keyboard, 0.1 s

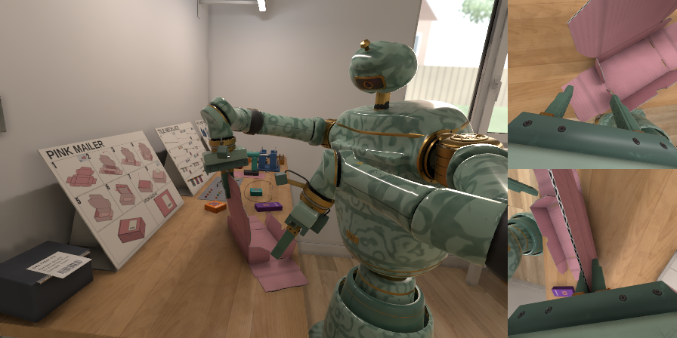R -54 239 688, 15 99 4, -94 16 -32, 1. L 79 304 539, -43 89 14, 40 5 92, 68. Base. Camera 377, 1 24 97, 100 -5 0

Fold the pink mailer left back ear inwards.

R> x1 L> a2 r1 w6 i1 q7
